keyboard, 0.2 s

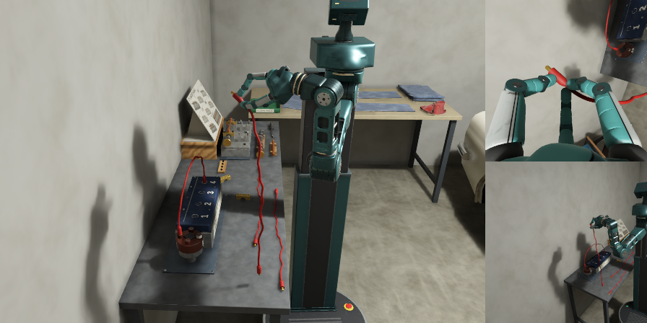R 4 367 1127, -84 47 27, 35 85 -40, 15, tips 0 -27 152, 9 5 150, -9 5 150. Base. Camera 1069, 0 44 90, 100 1 0

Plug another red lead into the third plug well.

> z3 thumb 0 -5 1 B 0 0 0.1
